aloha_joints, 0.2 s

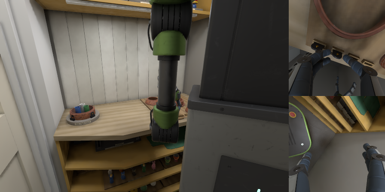R joints -25 -26 122 11 -105 26, 310 -108 738, 45 8 -89, 89 -4 45, 126, tips 0 -75 146, 12 74 147, -12 74 147. L joints 15 -10 129 31 -94 150, 392 231 861, -13 -12 -98, 88 -48 -5, 30, tips 0 24 146, 12 -23 147, -12 -23 146. Torso joints 585. Base. Camera -397 110 1239, 87 37 -32, 39 -92 0
[0.254, -0.182, 2.260, 0.534, -1.645, 2.614, 0.24, 0.000, 0.024, 0.146, 0.012, -0.023, 0.147, -0.012, -0.023, 0.146, -0.441, -0.457, 2.121, 0.188, -1.833, 0.462, 1.00, 0.000, -0.075, 0.146, 0.012, 0.074, 0.147, -0.012, 0.074, 0.147, 0.585, 0.000, 0.000, 0.000]

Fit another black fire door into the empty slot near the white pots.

[0.254, -0.182, 2.260, 0.534, -1.646, 2.614, 0.16, 0.000, 0.018, 0.146, 0.012, -0.017, 0.147, -0.012, -0.018, 0.147, -0.441, -0.457, 2.121, 0.188, -1.833, 0.462, 1.00, 0.000, -0.075, 0.146, 0.012, 0.074, 0.147, -0.012, 0.074, 0.147, 0.585, 0.000, 0.000, 0.000]
